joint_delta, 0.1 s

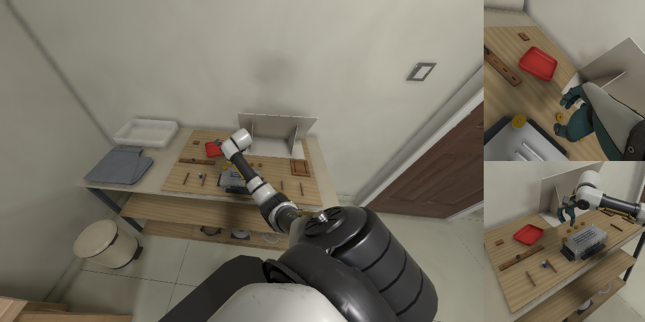R joints 26 20 79 1 -73 30, 558 -430 112, 0 1 -100, 83 -56 -1, 38, tips 15 20 124, 23 73 125, 6 73 125, -10 40 66, -22 39 59. Torso joints 414. Base. Head -39 45. Camera 58 -56 719, 54 -44 -72, -63 -78 0

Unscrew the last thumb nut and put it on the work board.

R555398419266402777500t500500500i500500500m500501500r500500500l500500500 B500500500
